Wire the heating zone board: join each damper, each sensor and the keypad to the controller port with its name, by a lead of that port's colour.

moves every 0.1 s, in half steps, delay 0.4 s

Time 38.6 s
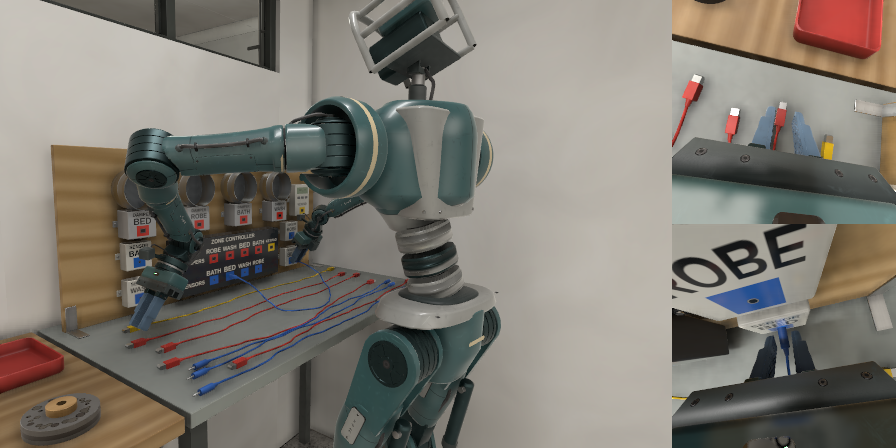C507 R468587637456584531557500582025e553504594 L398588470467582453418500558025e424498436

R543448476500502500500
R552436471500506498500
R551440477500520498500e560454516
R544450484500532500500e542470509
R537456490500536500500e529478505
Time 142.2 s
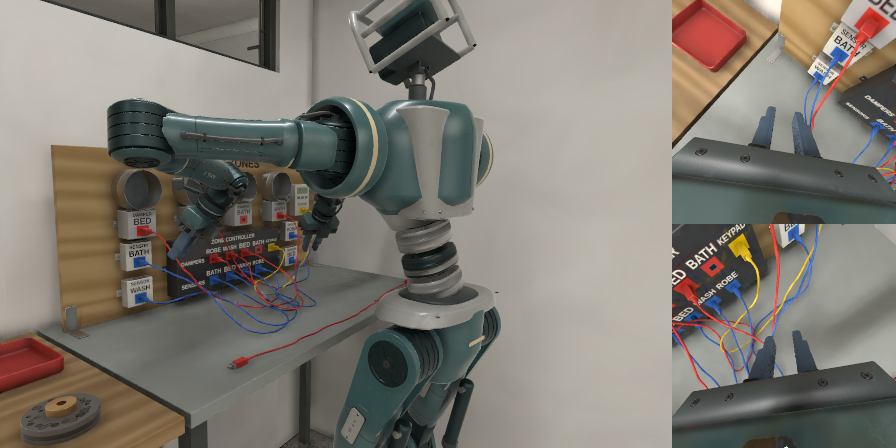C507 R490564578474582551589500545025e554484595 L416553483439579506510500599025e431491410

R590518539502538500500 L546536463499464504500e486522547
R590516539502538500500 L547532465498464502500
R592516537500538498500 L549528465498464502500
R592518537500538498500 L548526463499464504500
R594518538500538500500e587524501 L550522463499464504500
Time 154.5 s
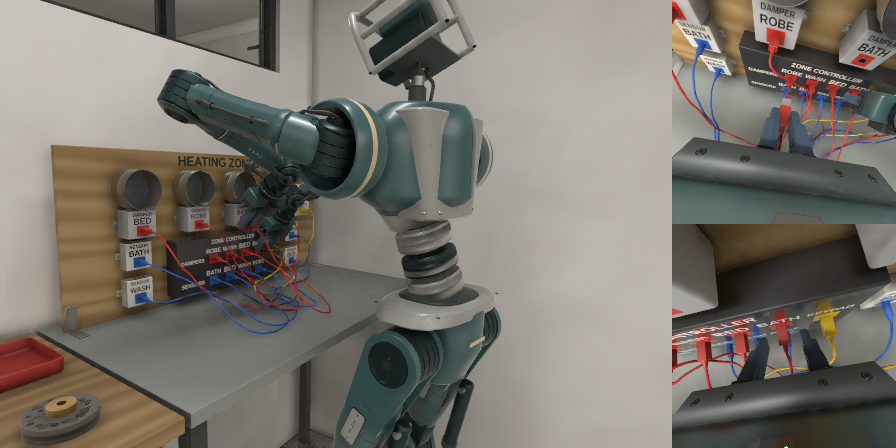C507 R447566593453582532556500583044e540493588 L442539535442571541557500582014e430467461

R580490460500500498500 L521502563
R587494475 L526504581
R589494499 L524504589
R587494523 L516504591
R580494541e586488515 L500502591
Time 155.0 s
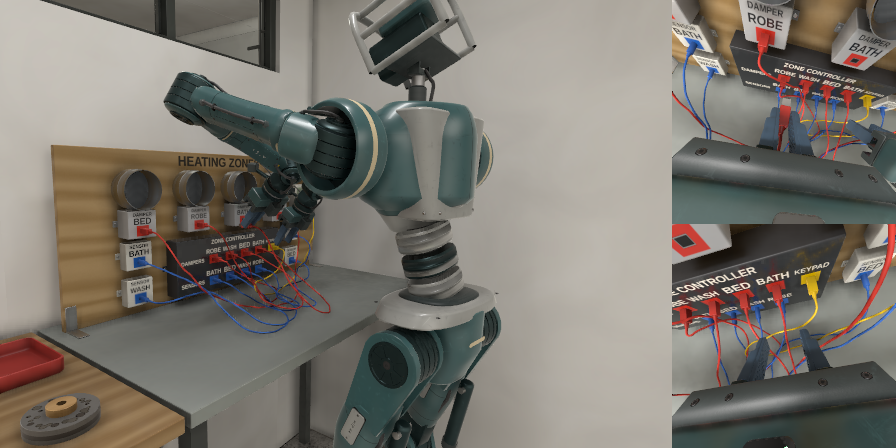C507 R465559581453582532556500583044e551486594 L444539541442570540557500582014e431468466

R572496550e591488512 L485502586
R557498547e578494507 L474500570
R543498537 L468500548
R526498524 L471498529
R515498514 L481498518
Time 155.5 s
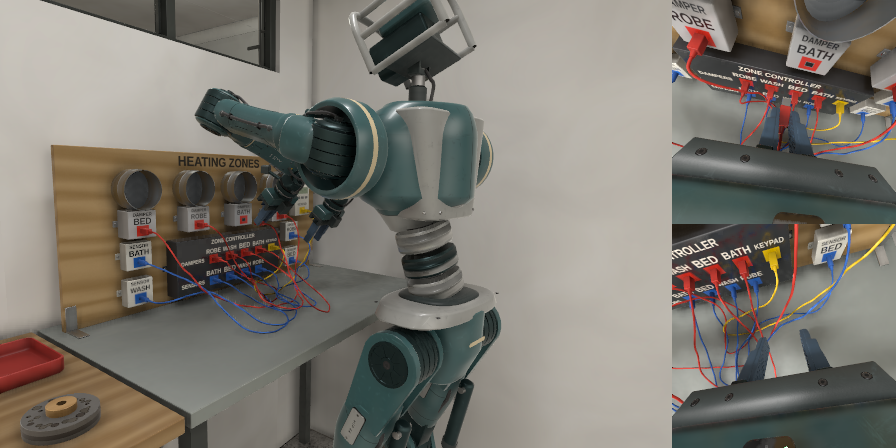C507 R490557587453582532556500583044e577482600 L446541568442571540557501582014e441472488

L490500510
L495500505
hold
R500500500 L500500500
hold
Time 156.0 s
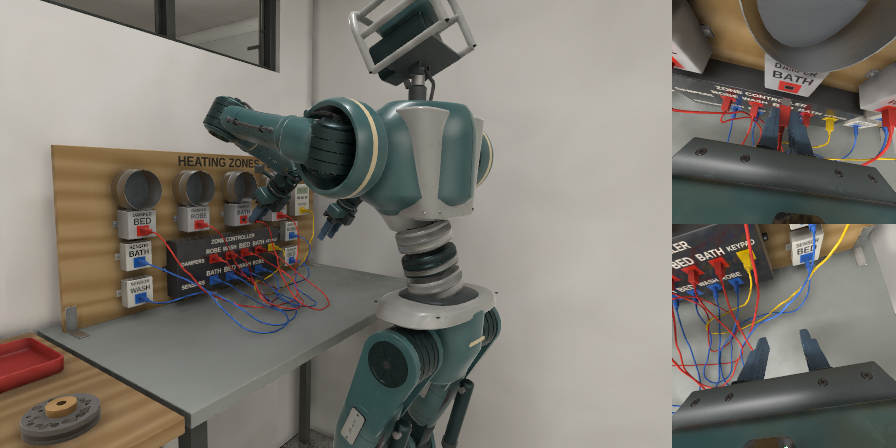C507 R497556593453582532556500583044e587482600 L441540576442571540557500582014e443474490

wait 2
L496500503
L493500505
L491500506
L491500508
L493500505
L495500505
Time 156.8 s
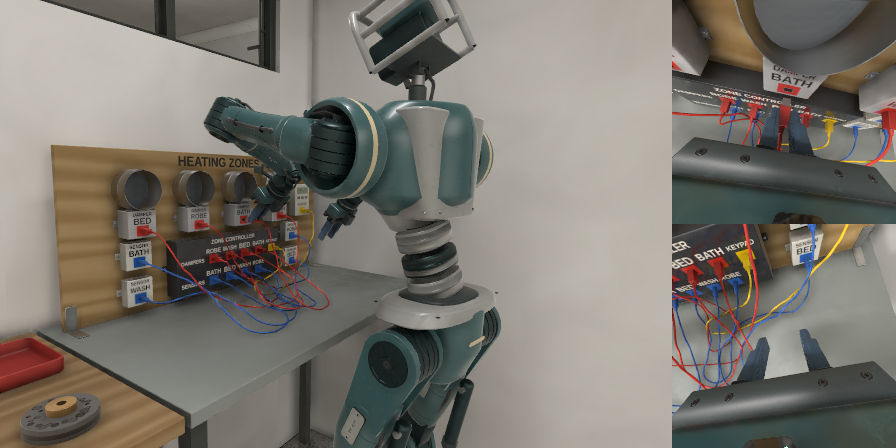C507 R497556593453582532556500583044e587482600 L440540577442571540557500582014e443475491

L493500505
L493500505
L491500506
L491500506
L493500505
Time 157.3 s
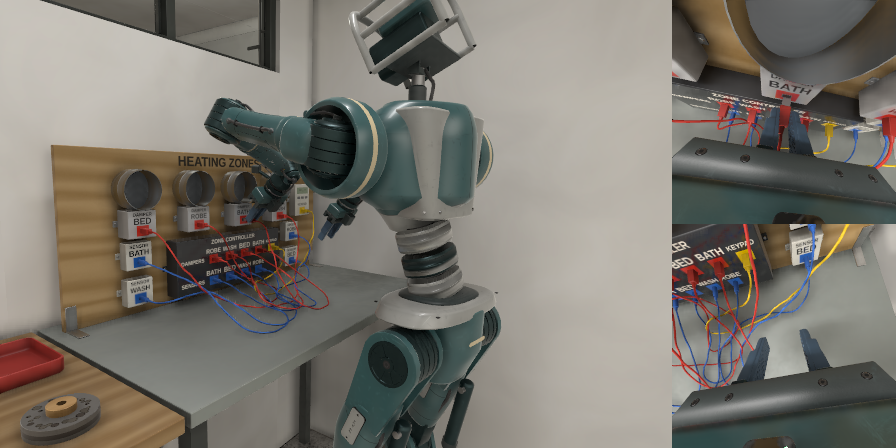C507 R497556593453582532556500583044e587482600 L437540579442571540557500582014e443475491

hold
hold
L487502508502502502500
L482502511
L482502511502500502500
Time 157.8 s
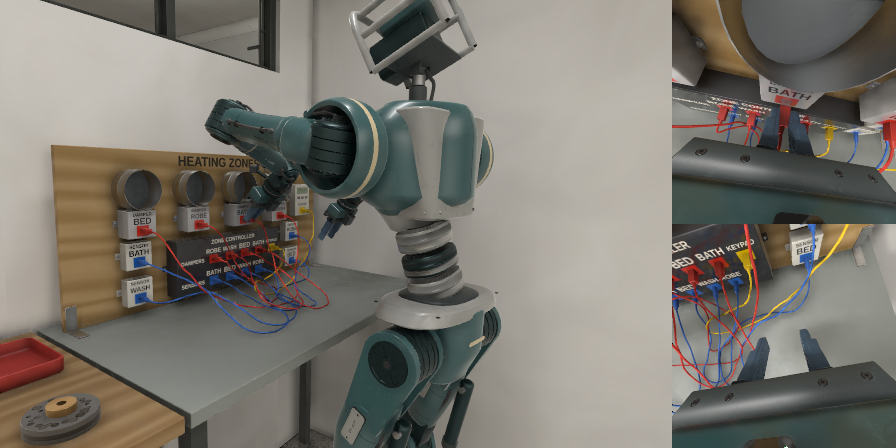C507 R497556593453582532556500583044e587482600 L436540579442571540557500582014e443476491

L480502514503500504500
L478502514503498504500
hold
L484502511503502504500
L483504509503504504500
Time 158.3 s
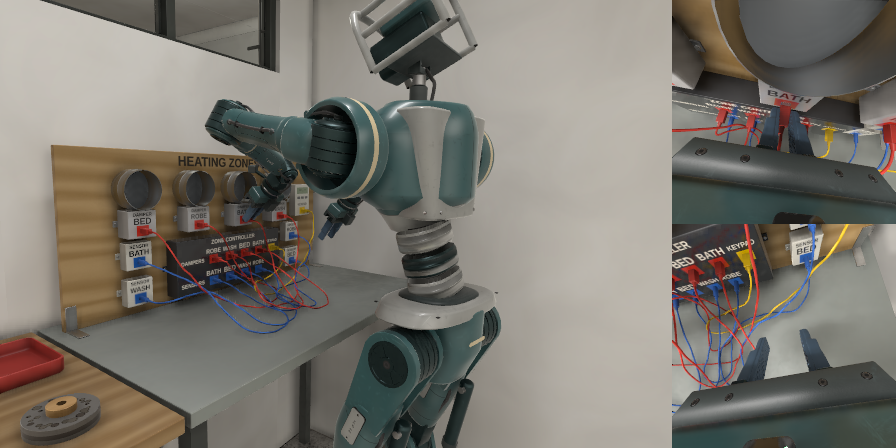C507 R497556592453582532556500583044e587482600 L435540580442571541558500582014e443476491

hold
hold
L484502511502500502500
hold
hold
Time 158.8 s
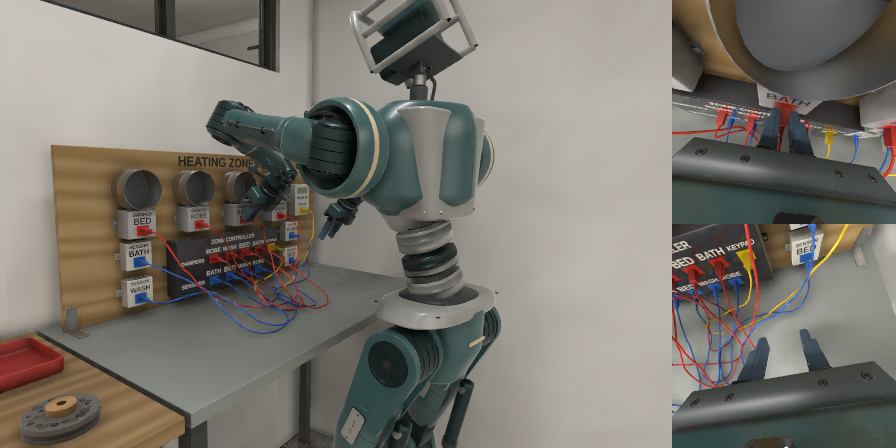C507 R497556592453582532556500583044e587482600 L434540581442570541557500582014e443477492

L489502506
L494500501500500500500
L498500500500500498500
L500498498
hold
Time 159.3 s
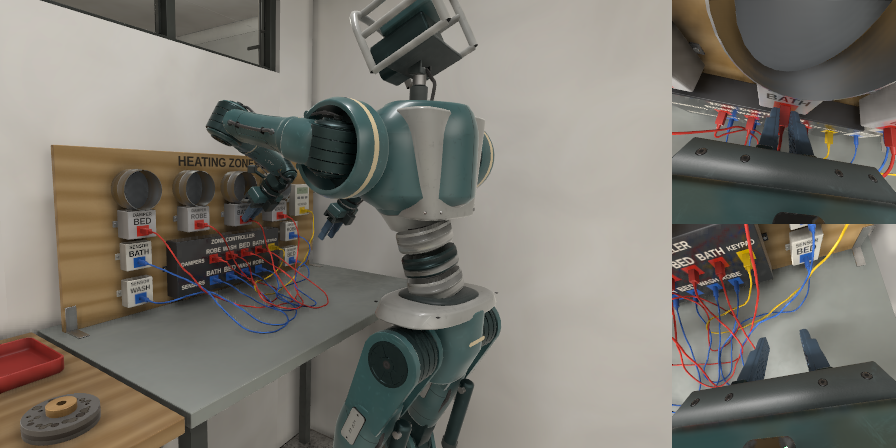C507 R497556593453582532556500583044e587482600 L434540581442570541557500582014e443476492

L502498498
hold
hold
L502500498500500500530
hold
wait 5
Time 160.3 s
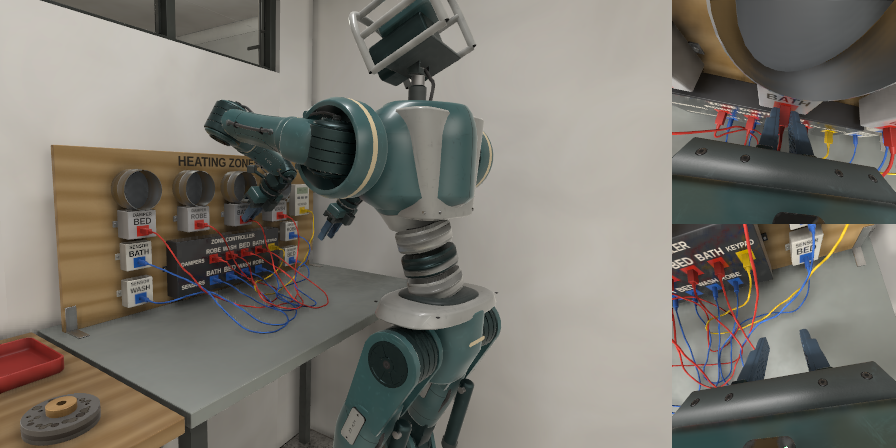C507 R497556593453582532556500583044e587482600 L434540581442571541558500582014e443476491

L500500500
hold
hold
L507494495
L522484486
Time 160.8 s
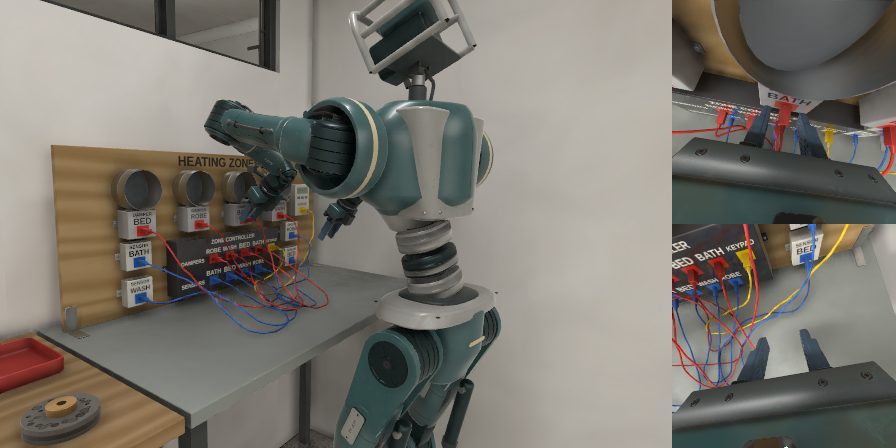C507 R497556593453582532556500583044e587482600 L435540580442571541557500582042e443476491

L544482472
L563492456
L572512449e504484499
L570534449
L562550447
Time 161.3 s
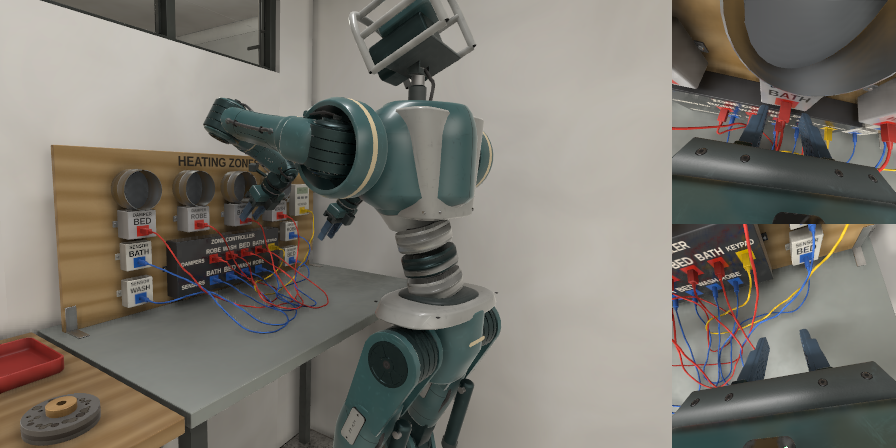C507 R497556593453582532556500583044e587482600 L438538578442571541557500582044e443473490

L551556440
L530550430
L508542417
L485532411
L468522412498500498500
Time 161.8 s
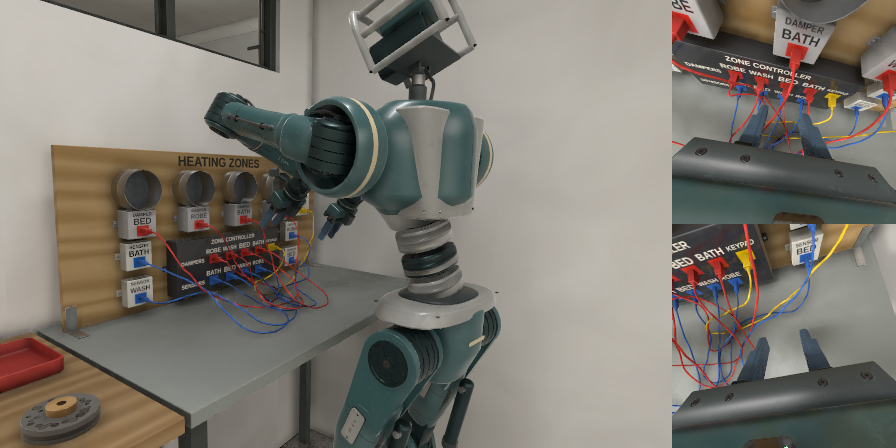C507 R497556593453582532556500583044e587482600 L455544565442571541558500582044e443473491

L461516413
L458514412
L458514412
L459514414e468514408
L462514423e468530398
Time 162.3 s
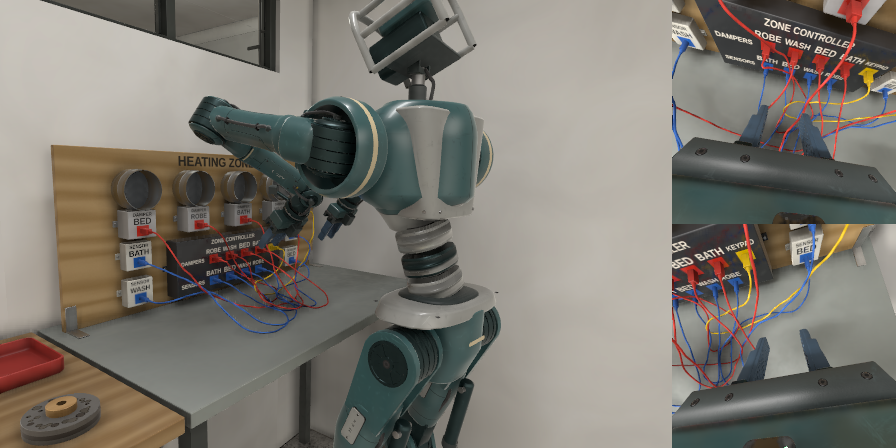C507 R497556593453582532556500583044e587482600 L455554543443571541558500582044e436476482

L469512438e478538408
R500500500 L478506457e488530429
L488504476e494522456
L494502489e498514478
Le499504492
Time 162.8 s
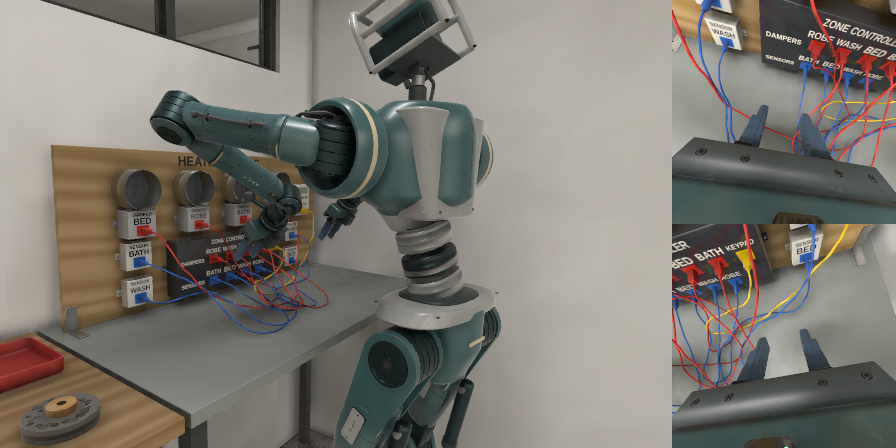C507 R497556593453582532556500583044e587482600 L444558520443571541558500582044e426479457

hold
hold
R496480503500500500483 L500500500
R493456505
R487432508
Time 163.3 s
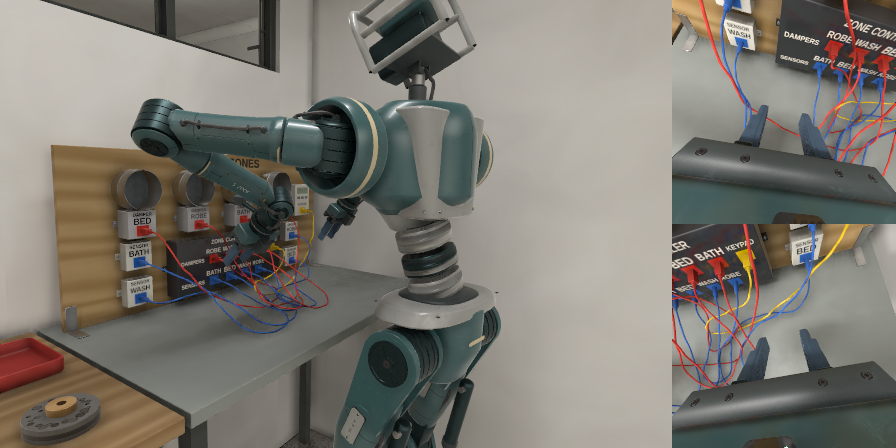C507 R497556593453582532556500583044e587482600 L440559513443571540558500582044e424484445

R482418511
R465418522502500500500
R451430531
R434456538e452474494
R422480544500502502500e438486495
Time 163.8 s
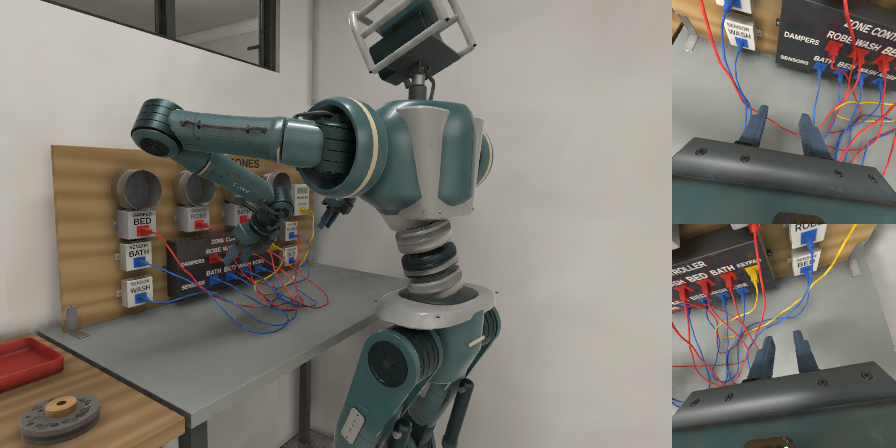C507 R494543595453582532556500583027e588476599 L440559513442571540558500582044e424484445

R419500549e430500494
R421510548
R434514540
R450510529
R469506518
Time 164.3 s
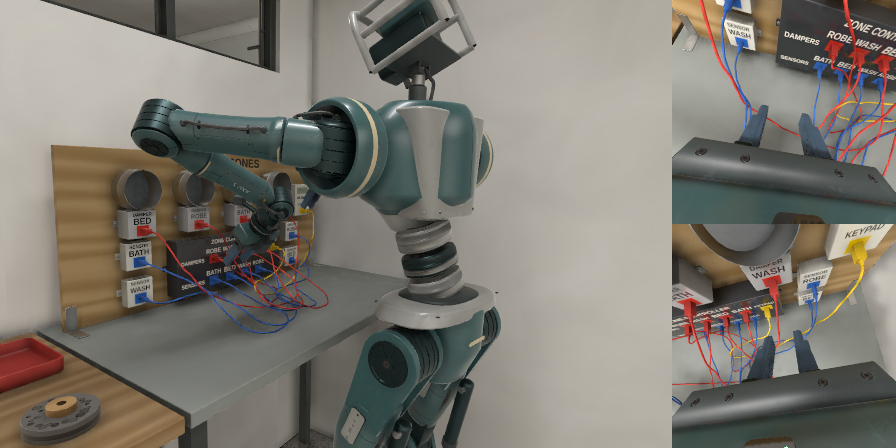C507 R476533606453582533557499582027e574470598 L440559513442571540558500582044e424484445

R483504509
R494502503
R498502502
hold
hold
